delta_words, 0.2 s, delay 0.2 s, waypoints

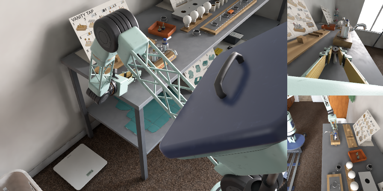R -97 1017 1263, 50 31 81, 85 0 -53, 27. Base. Camera 1842, -3 69 72, 100 5 0

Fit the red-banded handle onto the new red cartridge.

R left 7 up 36 near 20 tipaway 0 close 6
